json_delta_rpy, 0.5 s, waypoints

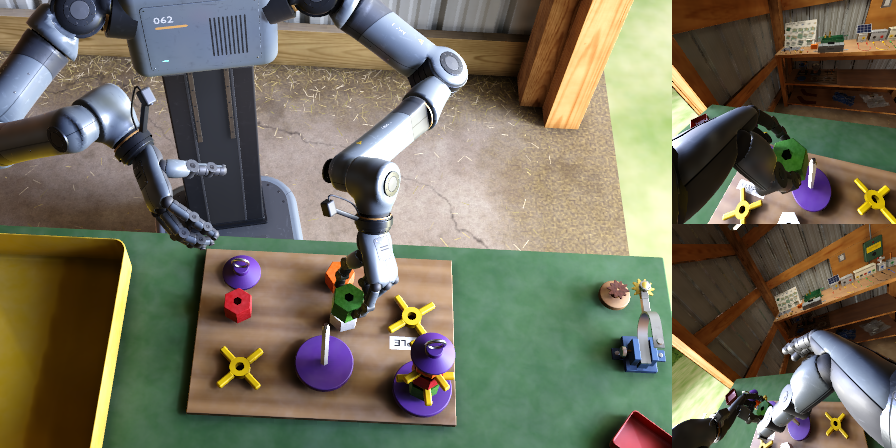R 551 -18 493, 20 87 -45, 96 -26 -7, 96, tips 17 -13 122, 29 106 123, 6 107 125, -18 107 121. L 638 198 262, 13 -43 -89, -91 -40 6, 30, tips 17 -15 124, 26 -77 125, 6 -45 63, -14 -43 56. Camera 1337 1 1750, -49 11 -86, 17 99 3

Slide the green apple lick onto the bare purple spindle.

{"right": {"rotation": {"roll": 0.0, "pitch": 0.0, "yaw": -0.2}}, "left": {"position": {"x": 17.4, "y": -35.1, "z": -0.4}, "rotation": {"roll": 0.1, "pitch": -0.1, "yaw": 0.3}, "grip": 0.15, "thumb": {"thumb_x": 3.0, "thumb_y": -13.9, "thumb_z": -2.0}, "index": {"index_x": -1.0, "index_y": 13.1, "index_z": -2.3}, "middle": {"middle_x": 0.0, "middle_y": 0.0, "middle_z": -0.1}, "ring": {"ring_x": 0.1, "ring_y": -0.2, "ring_z": -0.3}}}
